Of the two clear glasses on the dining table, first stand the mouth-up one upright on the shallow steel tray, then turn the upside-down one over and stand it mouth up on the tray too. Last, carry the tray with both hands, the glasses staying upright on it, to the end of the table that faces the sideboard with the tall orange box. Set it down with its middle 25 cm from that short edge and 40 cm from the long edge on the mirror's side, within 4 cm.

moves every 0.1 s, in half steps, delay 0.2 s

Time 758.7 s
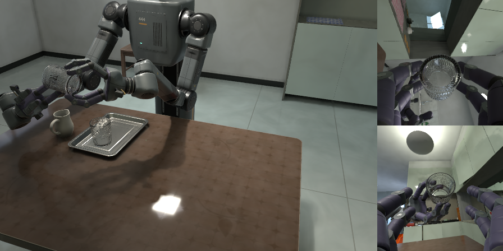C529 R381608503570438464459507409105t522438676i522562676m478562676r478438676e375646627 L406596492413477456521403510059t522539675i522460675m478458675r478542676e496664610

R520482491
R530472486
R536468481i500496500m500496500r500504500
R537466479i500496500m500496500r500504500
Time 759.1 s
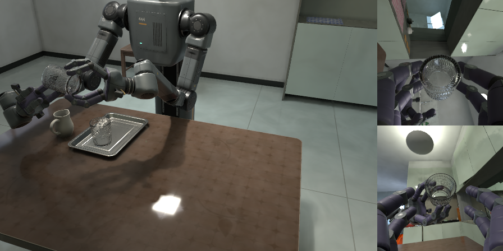C529 R384605501570438464459507409097t522443676i522559676m478559676r478441676e376646627 L405596492413477456521403510059t522539675i522460675m478458675r478542676e496664610

R537466483i500496500m500496500r500504500
R531472485t500502500i500496500m500496500r500504500
R524478489t500503500i500496500m500496500r500504500
R514486493i500496500m500496500r500504500
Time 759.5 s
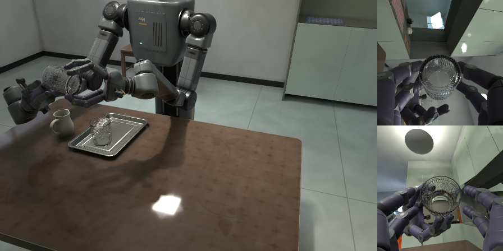C529 R392598497570438464459507409092t522444676i522555676m478555676r478445676e379645624 L406596492413477456521403510059t522539675i522460675m478458675r478542676e496664611

Rt500503500i500496500m500496500r500504500
Rt500504500i500495500m500495500r500505500
Rt500504500i500495500m500495500r500505500
Rt500504500i500495500m500495500r500505500
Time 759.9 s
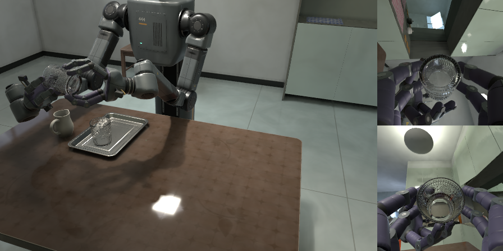C529 R395595496570438464459507409084t522447676i522551676m478551676r478449676e380645623 L406596492413477456521403510059t522539675i522460675m478458675r478542676e496664611

Rt500505500i500495500m500495500r500505500
Rt500505500i500495500m500495500r500505500
Rt500505500i500500499m500495500r500505500
Rt500505500m500495500r500505500
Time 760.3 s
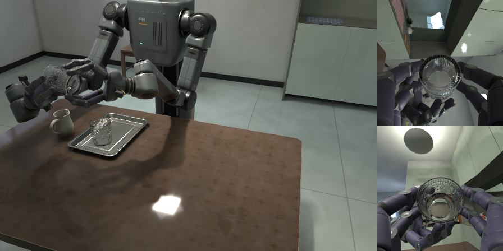C529 R395595496570438464459507409074t522453676i522546676m478545676r478455676e380645623 L406596492413477456521403510059t522539675i522460675m478458675r478542676e496664611

Rt500501500i500499500m500499500r500501500
Rt500508498i500485498m500487497r500512497
Rt500516496i500473495m500475494r500524494 Lt500490498i500516497m500517497r500484497
R502496501t500522494i500465491m500466490r500533491 Lt500501500i500501500m500501500r500499500
Rt500521495m500467491 L502496501t500502500i500499500m500499500r500501500
Ri500467492r500531492 Lt500502500i500497500m500497500r500502500
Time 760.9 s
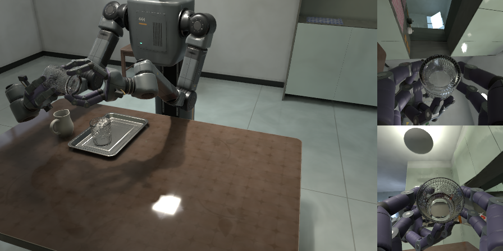C529 R395595496570438464459507409067t522458675i522544676m478542676r478458676e380645623 L405596492413477456520403510059t522539675i522460675m478458676r478542676e496664611

L500498500t500503500i500497500m500497500r500503500
Lt500508500i500492500m500493500r500508500
Lt500515500i500484500m500485500r500514500
R500498500 Li500487500m500487500r500511500
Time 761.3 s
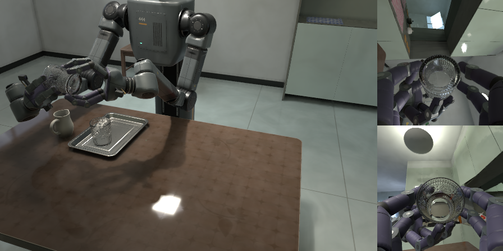C529 R395595496570438464459507409066t522458675i522543676m478542676r478459675e380645623 L406596492413477456521403510066t522542676i522457675m478454676r478545676e496664610

R491498499500500500500 L508502505i500492500m500494500r500506500
R478496497502500504500e478488497 L521508511i500498500
R478502512502500511500 L537514520
R493510536506500520500 L552518527501502498500
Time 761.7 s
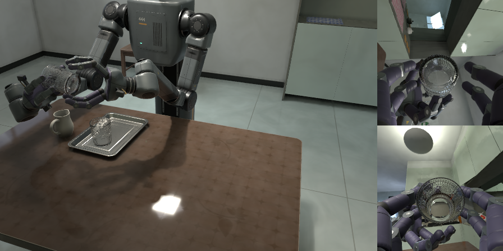C529 R393595495570439463459507409066t522458675i522543676m478542676r478459675e378644623 L408597493414477455521403510094t522556675i522443676m478442676r478556676e497664612

R511520557510498525500 L557522530501506491500
R521522571510498528500 L554528528500512481500
R529530573511498531500 L544534521500516474500
R531532570510496533500 L533536515501516469500
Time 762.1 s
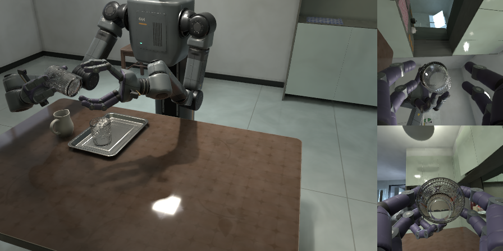C529 R393599504579453461458505409066t522458675i522543676m478542676r478459675e373646630 L418601499411482458516402509094t522557675i522443676m478443676r478556676e504666616

R532532568510496533500e454502570 L526536512501518469500
R533532567510498533500 L524534511501518469500
R535534563510496533500 L524534511502518468500
R537534560510496533500 L524536511502518468500
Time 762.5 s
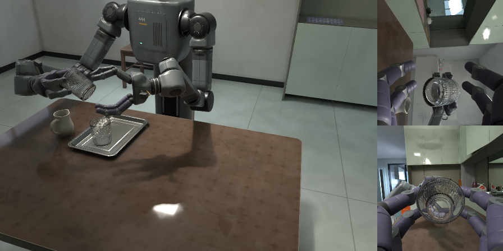C529 R402609522589481459458502409066t522458675i522543676m478542676r478459675e361650652 L426611503404505471492401508094t522557675i522443676m478443676r478556676e521665608

R539536557511496534500 L524536511502518468500
R541536555511496534500 L525538514502518468500
R541536551510496533500 L523538515501518469500
R542538549510498533500 L523540515501516469500
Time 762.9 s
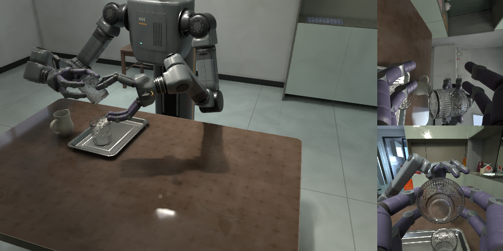C529 R409617533591505460460500408066t522458675i522543676m478542676r478459675e355648662 L430619505405526482472405509094t522557675i522443676m478443676r478556676e529662601

R545538548513498532500 L525540514502516468500
R546538547513498532500 L525542514502518468500
R547540542511496534500 L523544515502518468500
R549540539511496534500 L522544517502516468500
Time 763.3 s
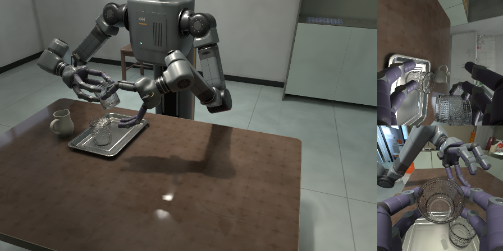C529 R419626544587531463461498408066t522458675i522543676m478542676r478459675e348642670 L436629509413549494451414513094t522557675i522443676m478443676r478556676e537658593

R550542537511498531500 L524546518502516468500
R551544538511498531500 L525550521502516468500
R546548532510498528500 L524552522502516468500
R534554525507498522500 L524554522501516469500
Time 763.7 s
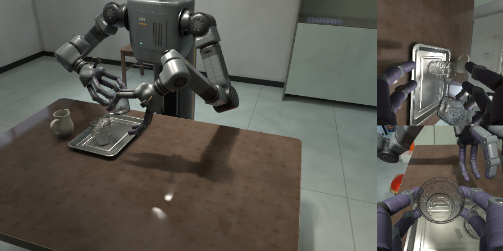C529 R430637553577555468464497407066t522458675i522543676m478542676r478459675e343638671 L442640514427568505434428520094t522557675i522443676m478443676r478556676e543652586

R522550514505500515500 L524554522501516472500
R511540509503500507500 L521550523502512475500e533474483
R504524505 L517542521503508481500e540468483
L515534517503506485500e525480490
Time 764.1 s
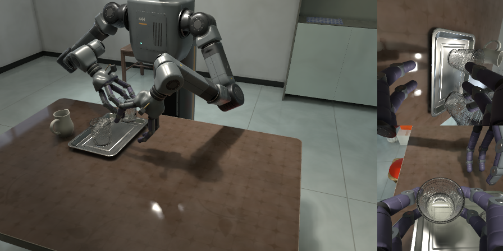C529 R436649558568568472465496406066t522458675i522543676m478542676r478459675e343637668 L448653519445583514422444528094t522557675i522443676m478443676r478556676e548648582

L510522511501504491500
R498498499 L502510504
L499502502
hold
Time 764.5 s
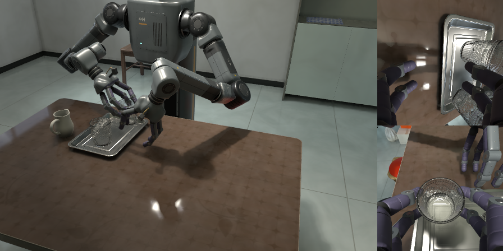C529 R436651558568568472465496406066t522458675i522543676m478542676r478459675e344638669 L451660522454587517418451530094t522557675i522443676m478443676r478556676e553644580

hold
hold
R500512500 L500500500t500495500i500505500m500504500r500496500
R499526502 L500502500t500487500i500513500m500512500r500488500
R499528502 Lm500512500r500488500
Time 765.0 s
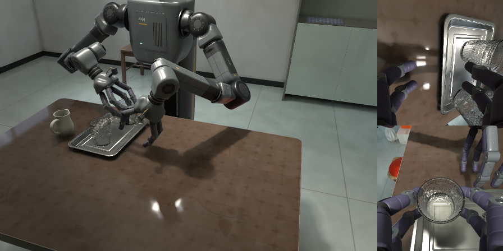C529 R436652558568568472465496406066t522458675i522543676m478542676r478459675e344638669 L451660522454587517418451530093t522556675i522444676m478444676r478556676e553644580

R499524502 Lt500488500i500512500m500512500r500488500
R500518500 Lt500489500i500512500m500512500r500488500
R500512500 Lt500489500i500512500m500512500r500488500
R500508500 Lt500489500i500512500m500512500r500488500
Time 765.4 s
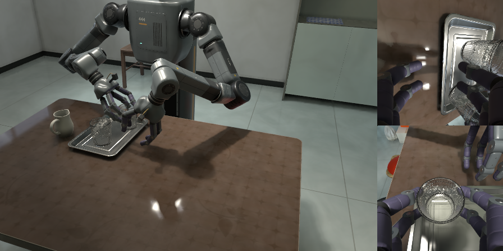C529 R436658558568568472465496406066t522458675i522543676m478542676r478459675e344639671 L451660522454587517418451530062t522540676i522459676m478458676r478542676e553644580

Lt500500501i500502500m500503500r500498500
Lt500494499i500508498m500509498r500491498
Lt500497500i500503500m500503500r500497500
Lt500495500i500504500m500504500r500495500
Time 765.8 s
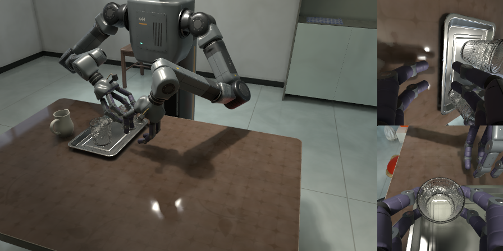C529 R436658558568568472465496406066t522458675i522543676m478542675r478459675e344639671 L451660522454587517418451530046t522533676i522467676m478467676r478533676e553644580

Lt500497500i500503500m500504500r500496500
Lt500489497i500516496m500516496r500484496
Rt500511498i500481497m500482497r500518497 Lt500497500i500503500m500503500r500497500
R499506502t500501500i500498500m500498500r500502500 Lt500502501i500498501m500497501r500503501
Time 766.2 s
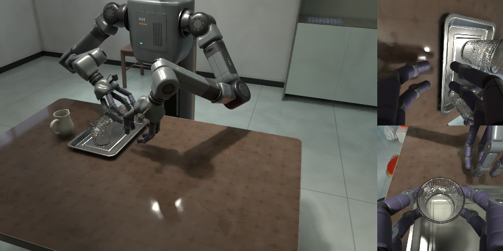C529 R436658558568568472465496406066t522458675i522543676m478542675r478459675e344639671 L451660522454587517418451530031t522525675i522475675m478475675r478524675e553644580

R499504502t500499500i500501500m500501500r500499500
Rt500498500i500502500m500502500r500498500
Rt500497500i500503500m500503500r500497500 Li500498501
Rt500493500i500506500m500507500r500492500
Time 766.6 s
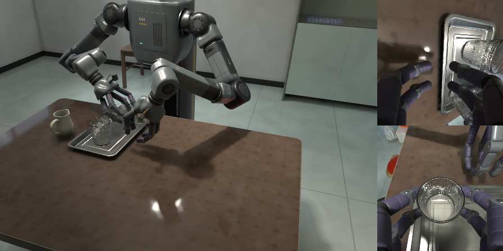C529 R436658558568568472465496406070t523457675i522546676m478544676r478457675e344639671 L451660522454587517418451530033t522527676i522474675m478473675r478526676e553644580

R498498503t500487500i500513500m500513500r500486500
R490486505t500489500i500509500m500511500r500489500
R479474510t499494500
R468462513m500502500
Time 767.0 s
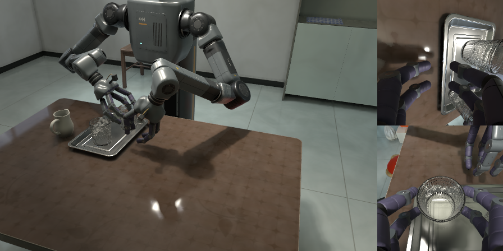C529 R436658559568568472465496406088t523447676i522554676m478553676r478447676e344639672 L451660522454587517418451530035t522527676i522472676m478472676r478527676e553644580

R464456515
R464454515
R470462514
R477472509
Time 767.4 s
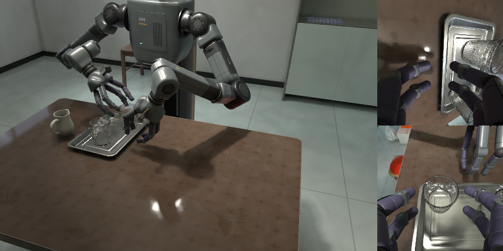C529 R427648562568568472465496407094t522443675i522557676m478557676r478444675e339633676 L451660522454587517418451530035t522527676i522472676m478472676r478527676e553644580

R487482506
hold
hold
R500500500
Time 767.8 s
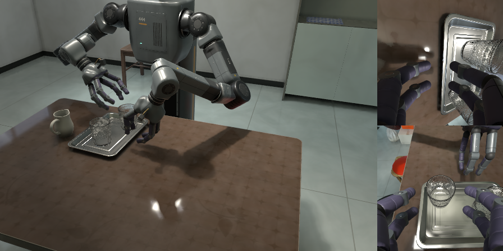C529 R424643564568568472465496406094t522443675i522557676m478557676r478444675e337630677 L451660522454587517418451530035t522527676i522472676m478472676r478527676e553644580

hold
R497500498502500501500t500508500i500493500m500492500r500508500
R489502491509504501500t500513500i500488500m500488500r500513500
R484502485514508500500t500512500i500488500m500488500r500513500
R480504482519512500500t500512500i500488500m500488500r500512500
R476506482522516500500t500511500i500488500m500488500r500512500
